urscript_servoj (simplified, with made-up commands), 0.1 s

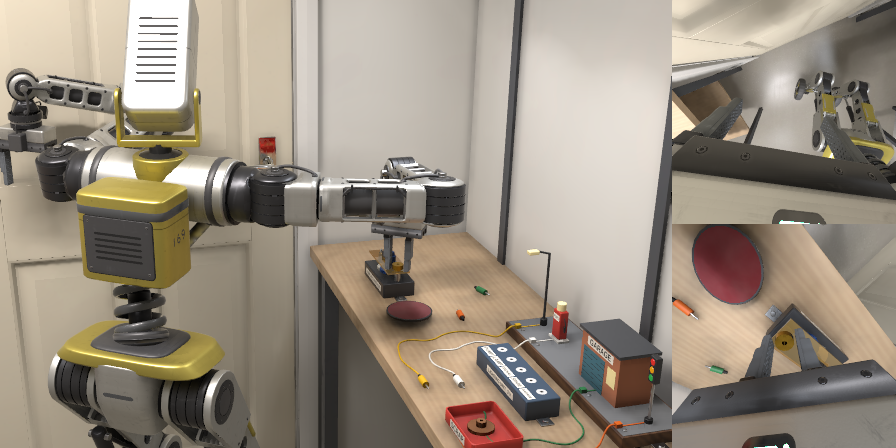R joints 90 77 -96 110 -92 84 -145, 389 -366 73, 0 0 -100, 2 100 0, 31. L joints 100 -15 59 139 -123 -104 -131, 168 384 245, 0 0 -100, 0 -100 0, 110. Torso joints 360. Base. Camera -1456 -842 846, 89 30 -34, 32 -95 1
right: servoj([1.5645, 1.3369, -1.6714, 1.9147, -1.6055, 1.4676, -2.5384])
right: rq_move(184)
left: servoj([1.7462, -0.2585, 1.0244, 2.4181, -2.1405, -1.8103, -2.2802])
left: rq_move(0)
set_torso([0.360])
set_base([0.000, 0.000, 0.0000])

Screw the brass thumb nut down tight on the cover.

right: servoj([1.5618, 1.3356, -1.6685, 1.9199, -1.6147, 1.4705, -2.6097])
set_base([0.000, 0.000, 0.0002])
